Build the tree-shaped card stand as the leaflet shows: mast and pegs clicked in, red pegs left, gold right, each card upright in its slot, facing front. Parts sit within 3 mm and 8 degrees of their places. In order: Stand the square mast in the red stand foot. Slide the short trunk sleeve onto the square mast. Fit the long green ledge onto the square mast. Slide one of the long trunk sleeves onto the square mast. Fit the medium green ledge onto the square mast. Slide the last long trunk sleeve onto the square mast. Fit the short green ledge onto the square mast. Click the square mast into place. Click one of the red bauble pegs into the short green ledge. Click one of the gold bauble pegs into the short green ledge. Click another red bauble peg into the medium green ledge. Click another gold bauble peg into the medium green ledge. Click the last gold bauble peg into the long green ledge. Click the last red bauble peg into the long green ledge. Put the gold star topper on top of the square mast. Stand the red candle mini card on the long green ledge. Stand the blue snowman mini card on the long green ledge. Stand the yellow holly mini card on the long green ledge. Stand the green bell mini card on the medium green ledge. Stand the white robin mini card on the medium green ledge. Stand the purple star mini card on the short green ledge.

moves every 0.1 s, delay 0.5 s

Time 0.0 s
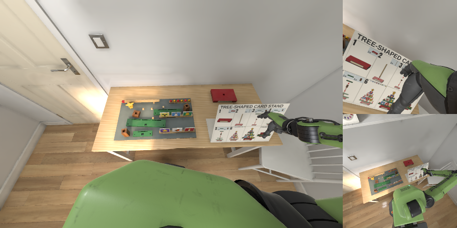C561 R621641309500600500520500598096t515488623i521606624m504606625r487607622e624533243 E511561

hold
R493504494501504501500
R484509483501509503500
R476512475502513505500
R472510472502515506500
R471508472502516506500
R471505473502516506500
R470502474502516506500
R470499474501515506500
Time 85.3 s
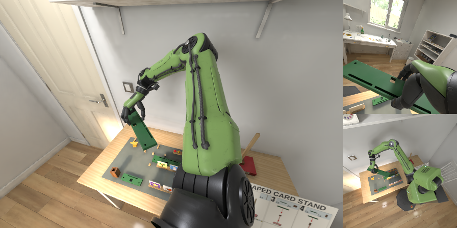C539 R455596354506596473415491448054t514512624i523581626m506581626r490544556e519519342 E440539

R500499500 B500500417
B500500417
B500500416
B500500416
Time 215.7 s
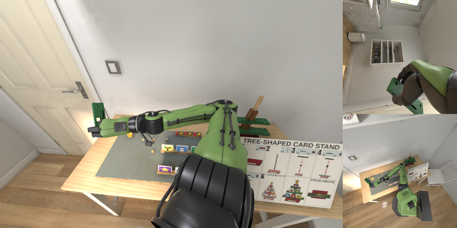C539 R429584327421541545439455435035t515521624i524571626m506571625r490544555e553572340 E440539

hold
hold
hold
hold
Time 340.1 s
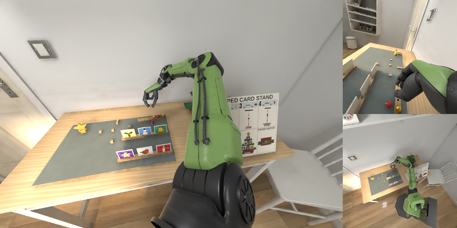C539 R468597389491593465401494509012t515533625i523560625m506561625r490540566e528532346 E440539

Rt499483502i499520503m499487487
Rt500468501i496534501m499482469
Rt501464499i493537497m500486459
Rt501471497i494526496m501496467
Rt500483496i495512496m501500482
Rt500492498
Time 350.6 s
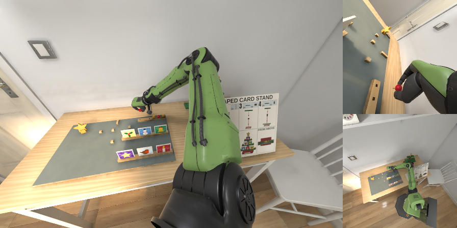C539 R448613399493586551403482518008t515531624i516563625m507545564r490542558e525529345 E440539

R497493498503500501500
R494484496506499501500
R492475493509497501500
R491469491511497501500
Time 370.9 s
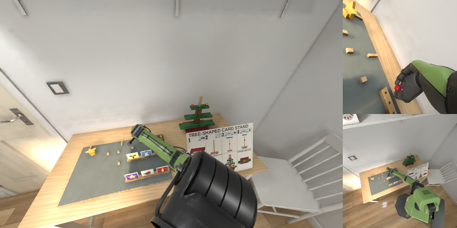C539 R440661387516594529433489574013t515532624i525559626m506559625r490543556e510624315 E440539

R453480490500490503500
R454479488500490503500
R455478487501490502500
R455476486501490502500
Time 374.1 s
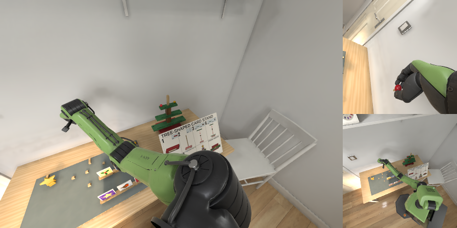C539 R369608364488591539406476526013t514532624i524560626m506560625r490543556e458599309 E440539

B500500430
B500500437
B500500445
R500500499 B500500453
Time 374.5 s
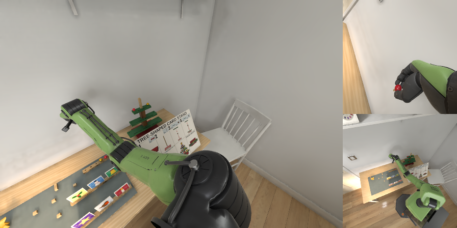C539 R369608364488591539406476526013t514532624i524560626m506560625r490543556e458599308 E440539

B500500462
R499500499 B500500472
B500500483
R498500499
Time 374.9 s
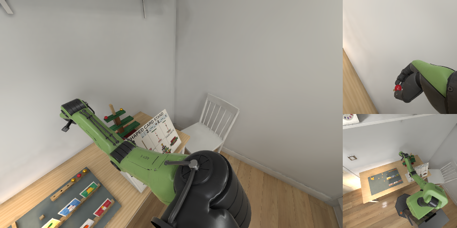C539 R369608364488591539406476526013t514532624i524560626m506560625r490543556e457599308 E440539

R499500499t503513496
hold
hold
hold
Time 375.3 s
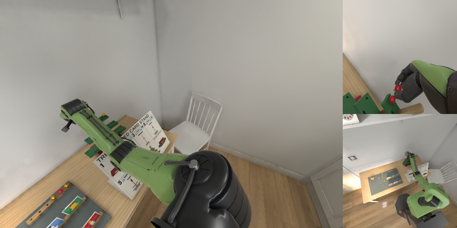C539 R369608363487591539406476526013t514532624i524560626m506560625r490543556e455599307 E440539

R491504486497499501500
R482511473495497502500
R482524471495497500500
R488536479495497497500
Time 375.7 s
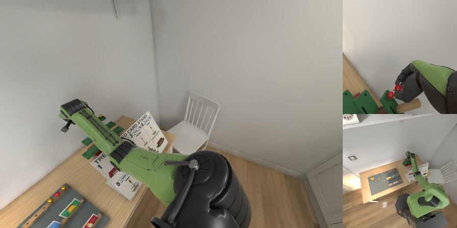C539 R369608363487591539406476526013t515532624i524560626m506560625r490543556e455599307 E440539

R496537500498499495500
R503530519501500495500
R504527520502501497500
R503526511
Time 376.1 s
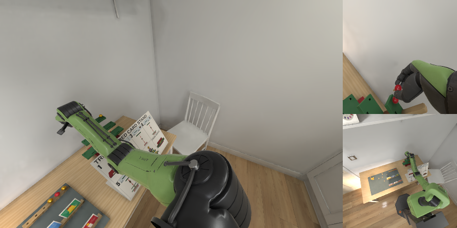C539 R364611356485593534406476524013t515532624i524560626m506560625r490543556e453600302 E440539

R501523503
R500518500
R500513500
R500510500
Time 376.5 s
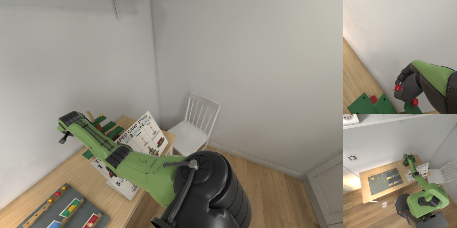C539 R363626358491594532404483524013t515532624i524560626m506560625r490543556e453599304 E440539

R500505500
hold
R500500500
hold
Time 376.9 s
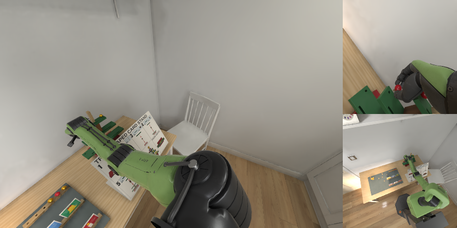C539 R364636359492594533404483524013t515532624i524560626m506560625r490543556e454601304 E440539

hold
hold
R499501501501499499500
R498502501501498497500
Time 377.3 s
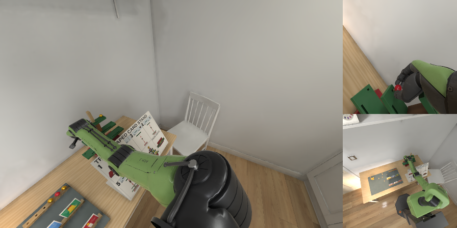C539 R364638359492594533404483524013t515532624i524560626m506560625r490543556e454601303 E440539

hold
R499500500
hold
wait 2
R500500499
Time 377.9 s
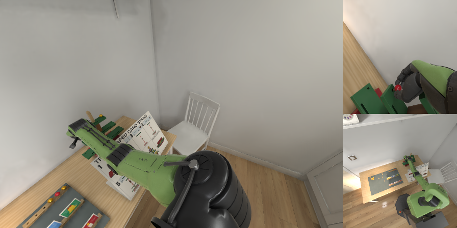C539 R363638360493594534404485522013t515532624i524560626m506560625r490543556e453599304 E440539

hold
hold
hold
R501501499500500501500
R501502499
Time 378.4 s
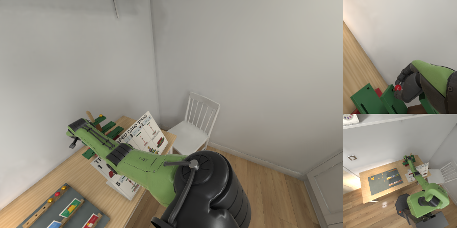C539 R363638360493594534404485522013t515532624i524560626m506560625r490543556e453599304 E440539

R500502499
R500502500
R500503500501499500500
R500503500
R500502499501499500500
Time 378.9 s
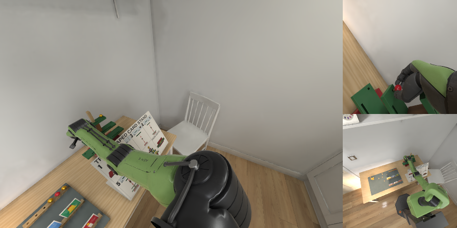C539 R363639359493594534404484522013t515532624i524560626m506560625r490543556e454600304 E440539

hold
hold
hold
hold
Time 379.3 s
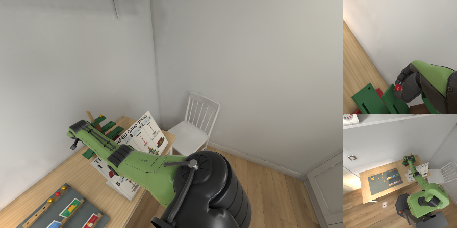C539 R363640359492594535404484521013t515532624i524560626m506560625r490543556e454600303 E440539

R499500501
hold
Rt502513496m500497499
hold
hold
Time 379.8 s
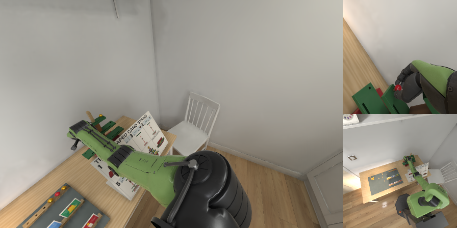C539 R363640359492593535404484521013t515532624i524560626m506560625r490543556e454601303 E440539

R499500501
hold
hold
hold
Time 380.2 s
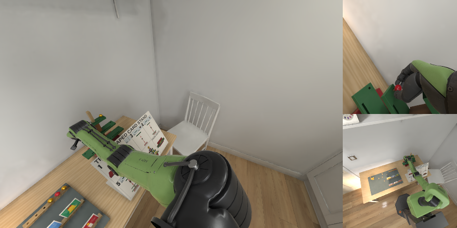C539 R363640359492593535404484521013t515532624i524560626m506560625r490543556e454600303 E440539

hold
hold
hold
R500502501
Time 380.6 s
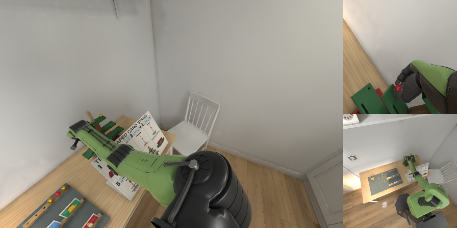C539 R363639360492593535404484521013t515532624i524560626m506560625r490543556e454600304 E440539

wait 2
R500502500500499499500
R501503500
R501504499501499499500
R502506499501499499500
R501505499500499499500
R501504500
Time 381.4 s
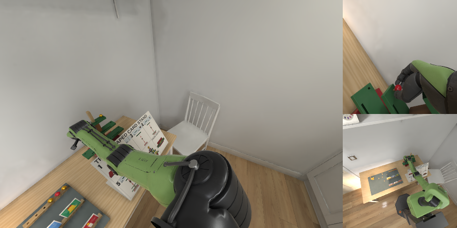C539 R363640360492593535404484521013t515532624i524560626m506560625r490543556e453599304 E440539

hold
hold
R501505500499499498500
R501508499499499497500
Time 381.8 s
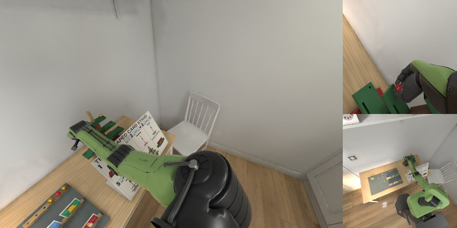C539 R363641359493593536403485519013t514532624i524560626m506560625r490543556e454600304 E440539

R501508499499499497500
R501508499499500498500
hold
hold
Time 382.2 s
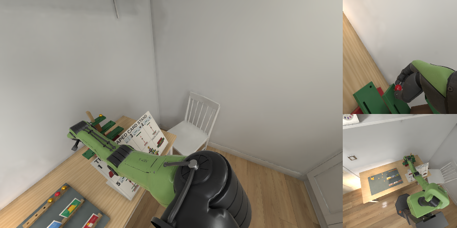C539 R363641359493593536403486519013t514532624i524560626m506560625r490543556e453600304 E440539

hold
R500504501499501500500t502506498i499495498m500497499
R500501502t501500500i500499500m500499500
R499498502498502501500t500499500i500502500m500502500
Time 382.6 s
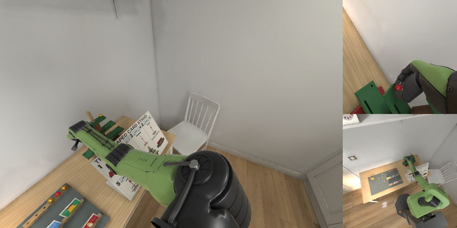C539 R363642359495593535402488518013t514532624i524560626m506561625r490543556e453599304 E440539

R499496502498503502500t500498500i500503500m500503500
R500495502498503502500t500497500i500504500m500505500
R500495501t500494500i500508500m500507500r500499502
Rt501495500i500506500r500498506
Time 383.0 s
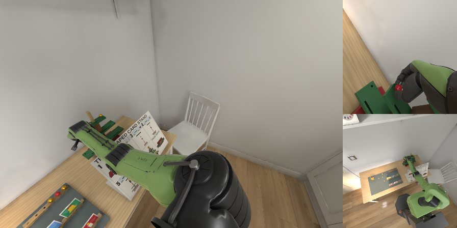C539 R363641359495594535403488519014t514531624i524560626m506560625r490543556e453598304 E440539

R500499500t501497500r500498508
Rr500498506
Rr500499504
Rm501500500r500500503
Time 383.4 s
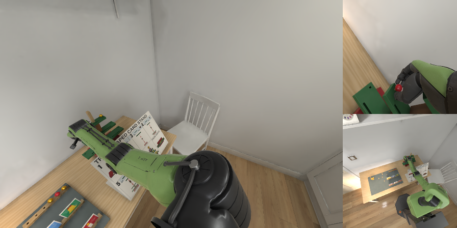C539 R363640360494594532404486523023t514528624i524565626m506566625r490543556e453598304 E440539

hold
hold
hold
R498500500497501497500t501501500i500499499m500499500
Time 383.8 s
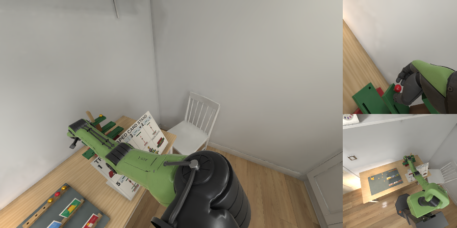C539 R363640360494594533404486523029t514525624i524569626m506569625r490540565e453598304 E440539

R497500500495501493500
hold
R500500500499500498500
hold
R500498500
hold
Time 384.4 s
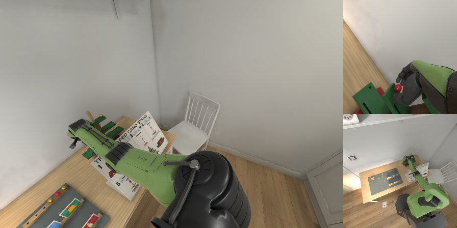C539 R363640360497595530403490524028t515525624i524568625m507569625r490540566e450592306 E440539

hold
Rt500503500i500498500m500496500
Rt500504500i500497500m500495500
hold
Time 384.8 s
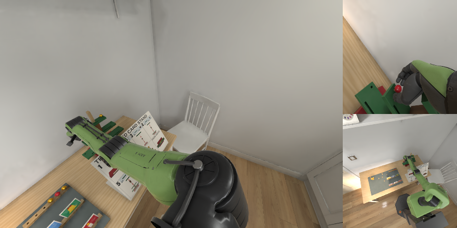C539 R363640360501596528403494524028t515525624i524568625m507568625r490540566e449590306 E440539

Rt500504500i500497500m500495500
Ri500497500m500495500
Rt500503500m500495500
Rt500498500i500497501m499500500
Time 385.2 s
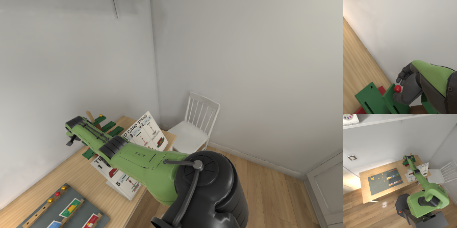C539 R363640360501596528403494524023t515528624i524566625m507565625r490540566e449590306 E440539

Ri500497501m500501500
Ri500496500
Ri500494500
Ri500494500
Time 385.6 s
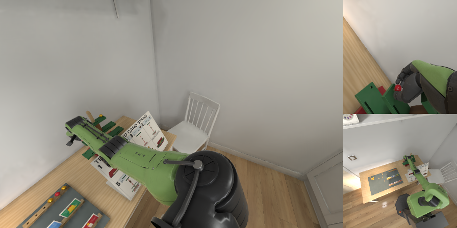C539 R363640360501596528403494524017t515530624i524563625m507561626r490540566e449590306 E440539

Rt500504499i499499499m500498499
Rt501509498i499498498m499496498r500500498
Rt501508499i499499499r500500497
Ri499497499
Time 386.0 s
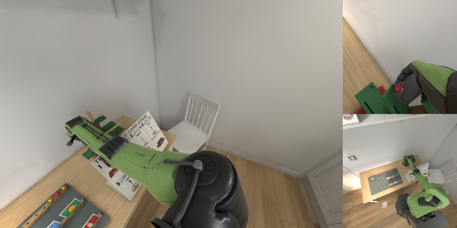C539 R363640360501596528403494524018t515528624i524559626m507562626r490540566e449590306 E440539

R500500500t501506499i499496499r500500497
Rt501508498i499495498m500496499r500500497
hold
Rt501509498i499494498r500500497
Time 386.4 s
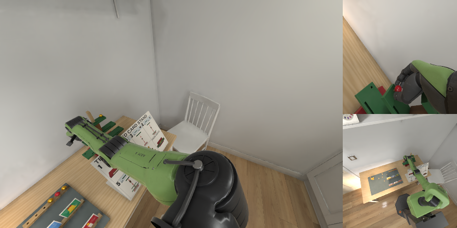C539 R363640360501596528403494524015t515530624i524559625m506560625r490540564e449590306 E440539

hold
R500500499
R501500498500500501500t500509498r500501498
R501503498501499500500
